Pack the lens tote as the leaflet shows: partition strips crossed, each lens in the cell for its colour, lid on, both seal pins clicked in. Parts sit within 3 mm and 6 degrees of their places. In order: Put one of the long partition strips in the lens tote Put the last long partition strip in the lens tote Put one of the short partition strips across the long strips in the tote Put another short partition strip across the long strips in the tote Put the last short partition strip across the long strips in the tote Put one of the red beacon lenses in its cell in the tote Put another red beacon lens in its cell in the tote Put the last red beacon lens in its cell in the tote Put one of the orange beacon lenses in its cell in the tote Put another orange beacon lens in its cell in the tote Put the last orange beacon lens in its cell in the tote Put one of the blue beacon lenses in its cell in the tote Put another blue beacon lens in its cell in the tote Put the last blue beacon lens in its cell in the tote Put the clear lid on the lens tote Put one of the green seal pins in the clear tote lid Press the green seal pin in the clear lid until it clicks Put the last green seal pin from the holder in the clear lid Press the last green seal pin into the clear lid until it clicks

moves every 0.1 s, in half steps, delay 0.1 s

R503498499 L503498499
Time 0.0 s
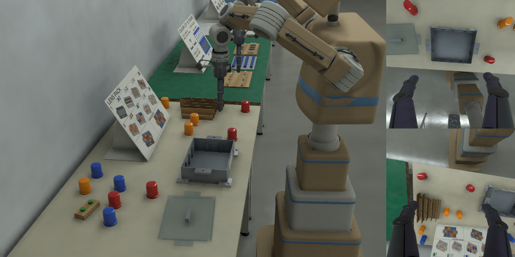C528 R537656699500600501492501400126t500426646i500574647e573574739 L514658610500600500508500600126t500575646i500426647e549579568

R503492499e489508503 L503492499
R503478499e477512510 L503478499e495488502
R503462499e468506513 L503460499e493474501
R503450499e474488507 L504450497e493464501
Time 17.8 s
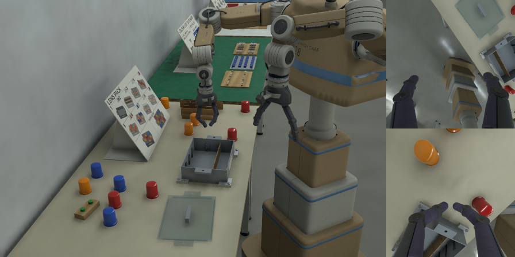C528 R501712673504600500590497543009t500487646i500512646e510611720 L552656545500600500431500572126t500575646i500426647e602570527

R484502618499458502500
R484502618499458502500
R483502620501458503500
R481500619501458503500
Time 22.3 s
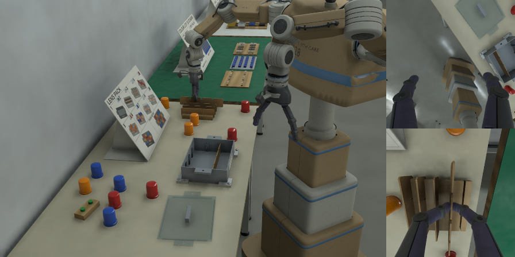C528 R488715749500600500519500598000t500494645i500507646e531610758 L552656545500600500431500572126t500575646i500426647e602570528

R503456499t500524485
R503472499
hold
hold
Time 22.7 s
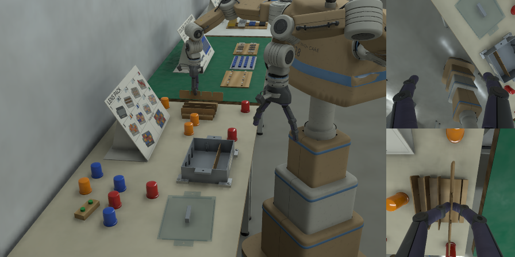C528 R488709749500600500519500598000t500494645i500507646e533609759 L552656545500600500431500572126t500575646i500426647e602570528

R503496499
hold
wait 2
R504478500
R504462500
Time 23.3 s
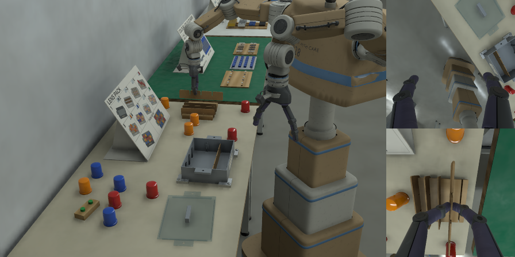C528 R488709749501600500519500598000t500494645i500507646e533608760 L552656545500600500431500572126t500575646i500426647e602570528

R504462497
R504474497
hold
hold
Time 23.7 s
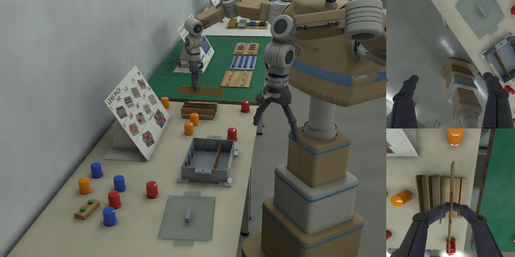C528 R489703749500600500519500598000t500494645i500507646e535607761 L552656545500600500431500572126t500575646i500426647e602570528

hold
R503496499 B502502498
B509507491
B519514480
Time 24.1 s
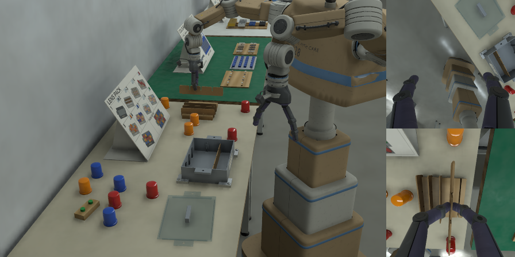C528 R489703749500600500519500598000t500494645i500507646e535607760 L551656545500600500431500572126t500575646i500426647e600570526

L499502493500498500500 B529520471
L499502493 B536525464
B541528460
B540528460
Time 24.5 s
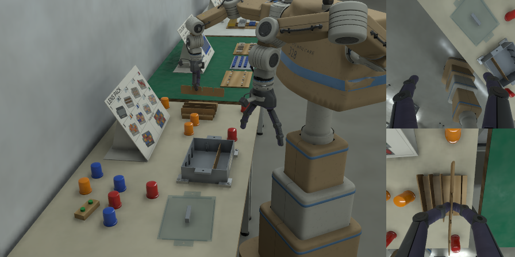C528 R490703746500600500528500596000t500494645i500507646e538607753 L535656537500600500437500577126t500575646i500426647e581571514

B539528461
B533524466
B525517475
B514510486
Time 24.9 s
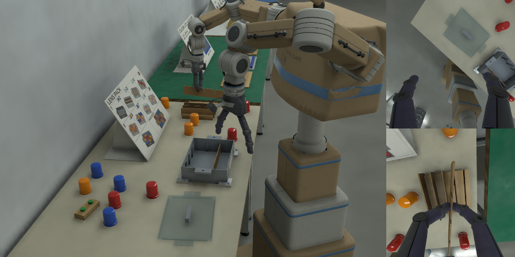C528 R493703743500600500537500593000t500494645i500507646e541607746 L516656530500600500445500584126t500575646i500426647e560570504

B508507492
B510511487
B519521476
B528530466
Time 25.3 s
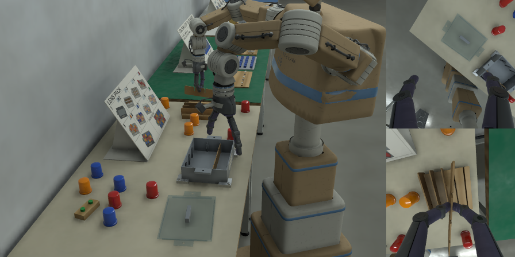C528 R495703743500600499541501591000t500494645i500507646e543607742 L510655530500600500448500586126t500575646i500426647e552570499

Ri500462473 B535537458
B538540454
B537538455
B532533461
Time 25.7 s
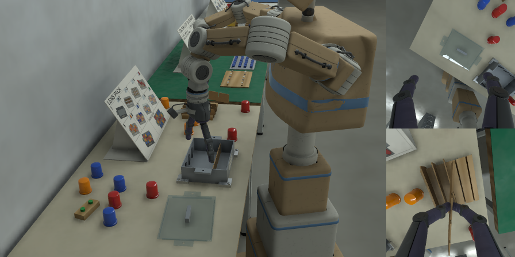C528 R499702735501600500551500586000t500494645i500507646e547607729 L488657521500600500459500591126t500575646i500426647e527570487

B523525472
B513515483
hold
hold
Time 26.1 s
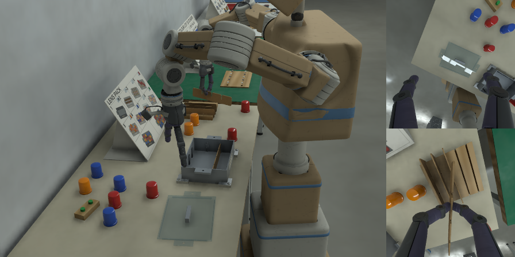C528 R502702731500600500557500582000t500494645i500507646e550607724 L476656518500600500465500594126t500575646i500426647e516570483

hold
hold
hold
hold
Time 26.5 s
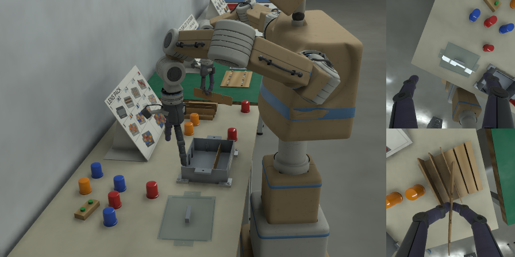C528 R503703732500600500558500582000t500494645i500507646e550607723 L477656519500600500465500594126t500575646i500426647e515570483

hold
hold
hold
hold
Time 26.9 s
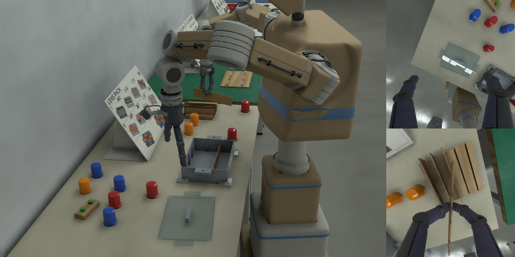C528 R503703732500600500557500582000t500494645i500507646e550607724 L477656519500600500465500594126t500575646i500426647e515570483

R499496468500506500500
R497496436500514500500
R494498407501522498500
R495498389499526497500
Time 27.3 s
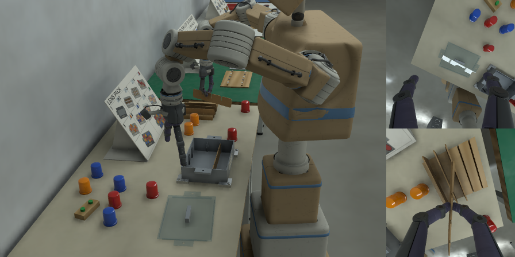C528 R502703724500600500563500578000t500494645i500507646e549607723 L477656519500600500465500594126t500575646i500426647e515570483

R493498379499526497500
R495500380499528497500
R493500379498528499500
R494500377498528499500e431498469
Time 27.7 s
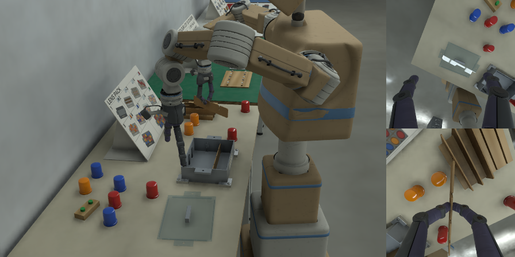C528 R500703700502600500576498565000t500494645i500507646e539608720 L477656519500600500465500594126t500575646i500426647e515570483

R493498379499528497500e418496458
R493498379499530497500
R492498381499530497500
R492498381499528497500
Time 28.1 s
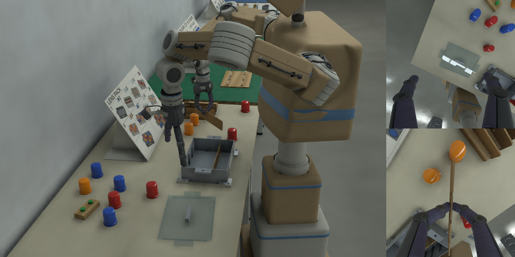C528 R498704675503600500588497548000t500494645i500507646e523608710 L477656519500600500465500594126t500575646i500426647e516571483

R495500380499528497500
R495500380501528498500
R494500377501528498500
R493500384501528498500
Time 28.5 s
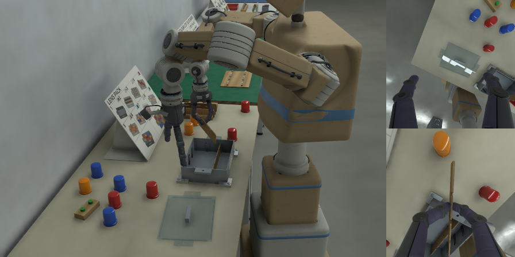C528 R497704651505600501595495530000t500494645i500507646e508611693 L477656519500600500465500594126t500575646i500426647e516571483

R495498389499526497500e450496402
R495498401498524499500e461490410
R494498420500518500500e473496425
R499500441500514500500e481506441
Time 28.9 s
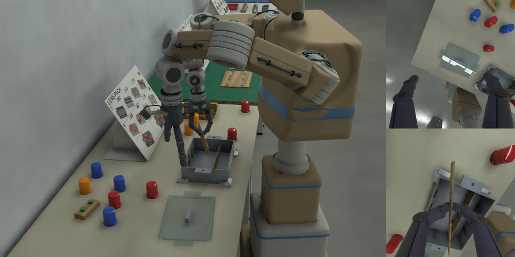C528 R495705629506600500599494513000t500494645i500507646e499611674 L477656519500600500465500594126t500575646i500426647e515570483

R499498463500508500500
R501498480500506500500
R502496492
hold
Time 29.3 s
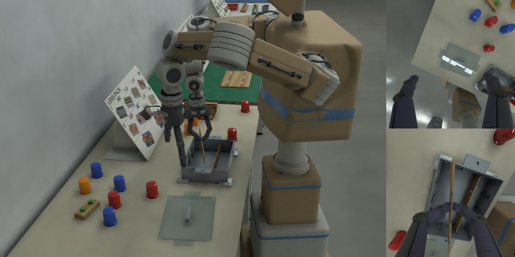C528 R495705622507600500600493507000t500494645i500507646e498611669 L477656519500600500465500594126t500575646i500426647e516570483

hold
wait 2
R503500504
R502500505
hold
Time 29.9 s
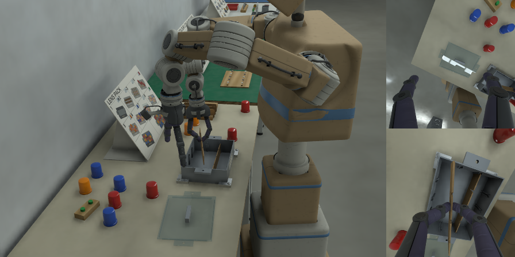C528 R495705622506600500600494507000t500494645i500507646e498611669 L477656519500600500465500594126t500575646i500426647e516570483

hold
Rt500523486i500462472
hold
R503508499
R504528500498502499500
R506534501498508499500
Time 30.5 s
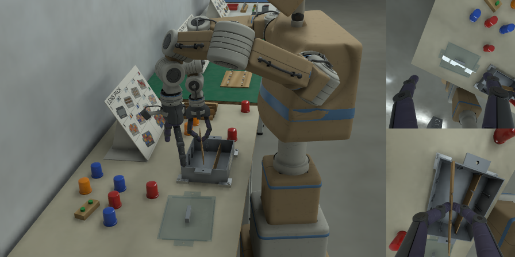C528 R495706622507600500600493507000t500494645i500507646e498613669 L477656519500600500465500594126t500575646i500426647e516570483

R507520504500520500500
R508502502499528502500
R509498500499530502500
R509498500500524500500
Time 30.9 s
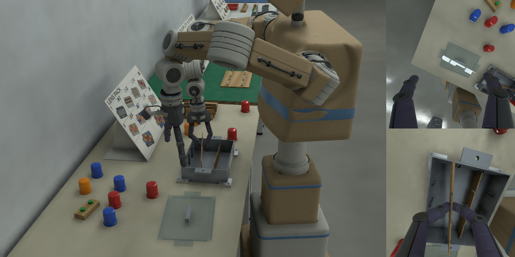C528 R496710622507600498599493492000t500494645i500507646e498616671 L477656519500600500465500594126t500575646i500426647e516570483

R506498501500516500500
R504496500500510500500
hold
hold
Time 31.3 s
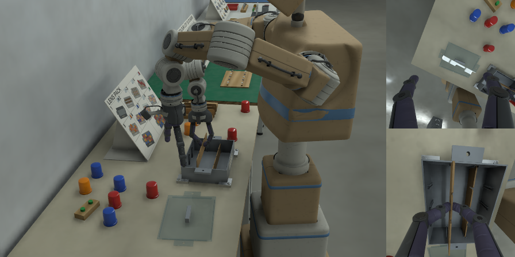C528 R496710622506600498598493482000t500494645i500507646e499616671 L477656519500600500465500594126t500575646i500426647e516570483

R502498501
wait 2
R502508501
R502522501
R502534501
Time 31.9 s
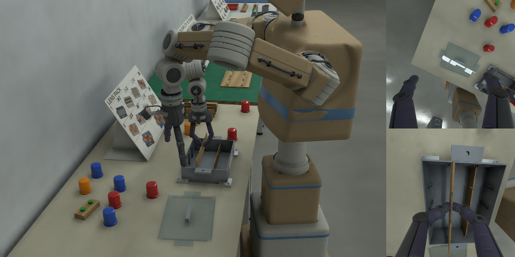C528 R496712622507600498598493482000t500494645i500507646e499618671 L477656519500600500465500594126t500575646i500426647e516570483

R502538501500500500500
R502538501
R502536501
R502524501
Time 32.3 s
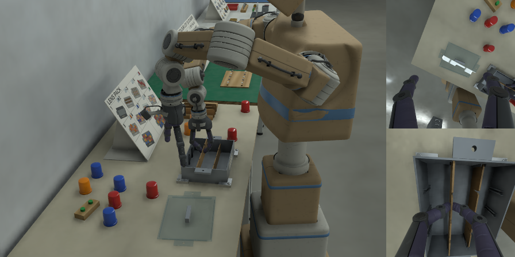C528 R496720622507600498598493482000t500494645i500507646e500623669 L477656519500600500465500594126t500575646i500426647e516570483

R502512501
hold
hold
Rt500518490i500469480
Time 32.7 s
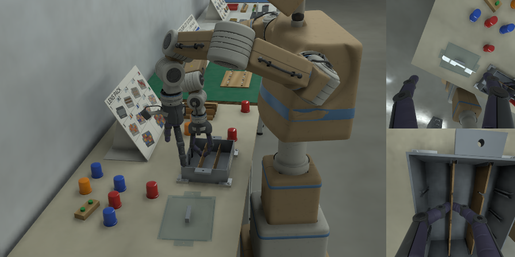C528 R496722622507600498598493482000t500494645i500507646e500624669 L477656519500600500465500594126t500575646i500426647e516570483

Rt500506497i500488495
Rt500499500i500501500
Rt500497500i500503500
Rt500497500i500503500
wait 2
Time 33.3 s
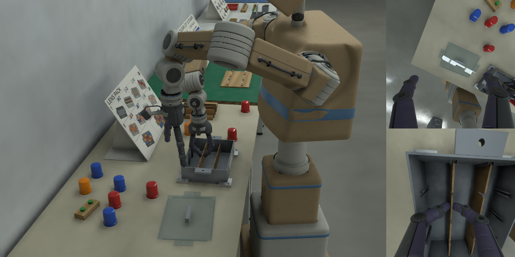C528 R496723622507600498598493482004t500490645i500511646e500625669 L477656519500600500465500594126t500575646i500426647e516570483

hold
R504492502t500498500i500501500
R504468502t500498501
R502444505500502500500t500498501i500502501
R500436531500514500500
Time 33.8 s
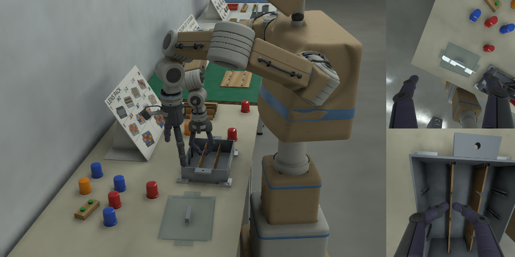C528 R496717623506600498598493481007t500488646i500511646e499621670 L477656519500600500465500594126t500575646i500426647e516570483

R498444564503530499500t500499500
R498468596503542499500e526470584
R497490614504550500500
R496502620504552500500
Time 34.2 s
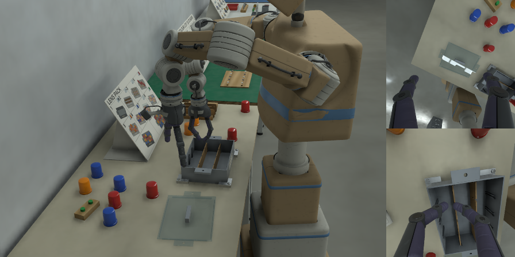C528 R495710640506600498590494456009t500487646i500512647e504615686 L477656519500600500465500594126t500575646i500426647e516570483

R497504623504554502500
R496502620504552502500
R497502618504552502500
R495502622504554502500
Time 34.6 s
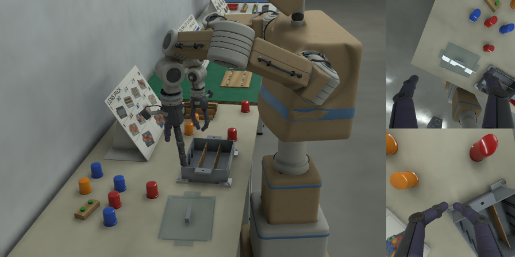C528 R494711665504600498567496426009t500487646i500512647e518615704 L477656519500600500465500594126t500575646i500426647e516570483

R495504617504552502500
R495502617504552502500
R496502620504552502500e548492534
R497502618504552502500e536490526
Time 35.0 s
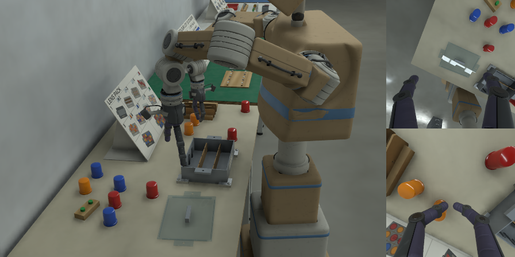C528 R493713689503600498535497406009t500487646i500512647e530614714 L477656519500600500465500594126t500575646i500426647e515570483

R495502614504552502500
R496500611503550504500
R497498602503546504500
R498500587504540502500
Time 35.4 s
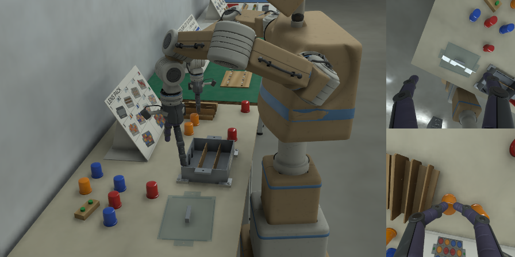C528 R491714712501600499500499400009t500487646i500512647e536613718 L477656519500600500465500594126t500575646i500426647e516571483

R497500571502532501500
R500498547502522501500
R501498532502514501500
R502498514502508501500
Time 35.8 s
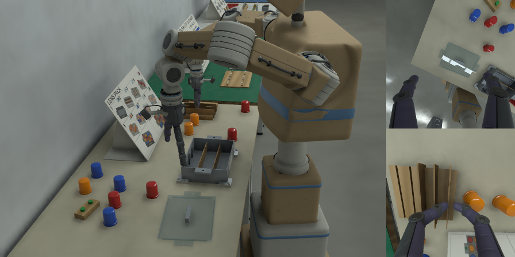C528 R491714724500600499482499402009t500487646i500512647e536614718 L477656519500600500465500594126t500575646i500426647e516571483

hold
R501496498502500501500
hold
hold
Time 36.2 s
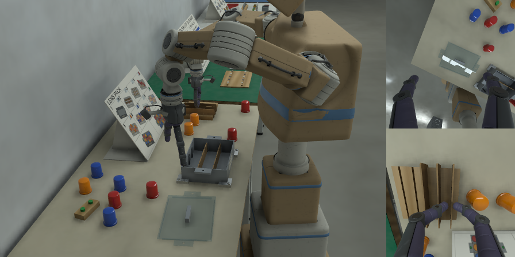C528 R490714725500600500481500402009t500487646i500512647e536614718 L477656519500600500465500594126t500575646i500426647e516571483

hold
hold
R504496497
R503494495
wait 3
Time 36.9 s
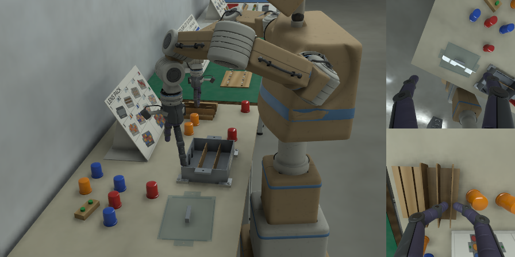C528 R491714725500600500481500402009t500487646i500512647e536614718 L477656519500600500465500594126t500575646i500426647e516571483

R503516495
R502534492
R503536495
R502524496
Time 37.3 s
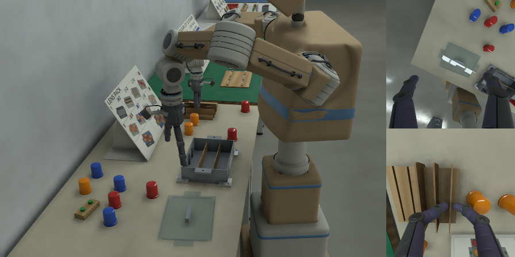C528 R490720724500600500481500402009t500487646i500512647e534617717 L477656519500600500465500594126t500575646i500426647e516571483

hold
R502500496
hold
hold
Rt500504500i500494499
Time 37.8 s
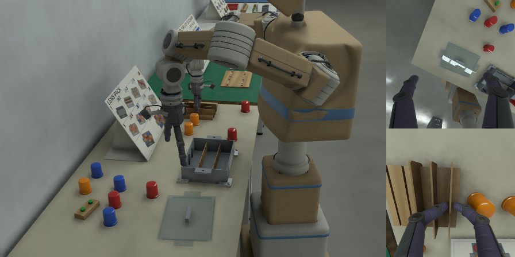C528 R490721724500600500481500402009t500487646i500512647e534618716 L477656519500600500465500594126t500575646i500426647e516571483

hold
Rt500504500i500494500
Rt500504500i500495500
Rt500505498i500493497
Rt500515492i500478487
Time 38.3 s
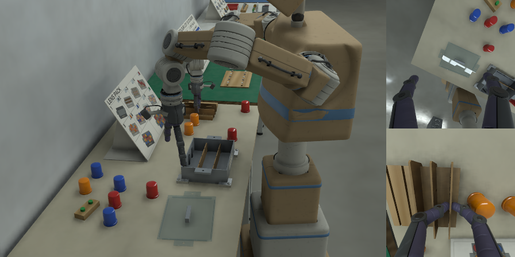C528 R490721724500600500481500402000t500491646i500508647e534618716 L477656519500600500465500594126t500575646i500426647e516571483

R503490499t500524485i500466476
R501478498t500526484i500464473
R502462496i500463473
R504446497
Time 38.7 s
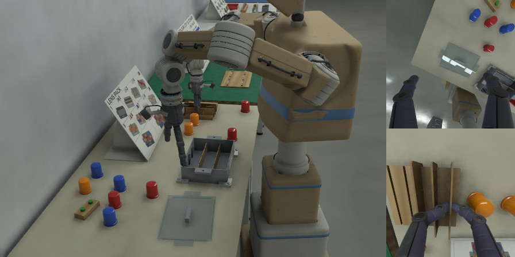C528 R490719724500600500481500402000t500493645i500506646e535616717 L477656519500600500465500594126t500575646i500426647e516571483

R504444497i500464474
R504454497
R501472498
hold
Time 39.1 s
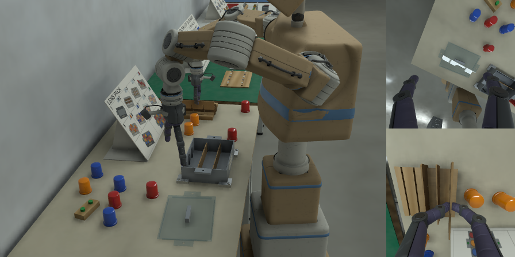C528 R491710724500600500481500402000t500493645i500506646e538612719 L477656519500600500465500594126t500575646i500426647e516571483

R501494498
hold
hold
R507484474500502500500
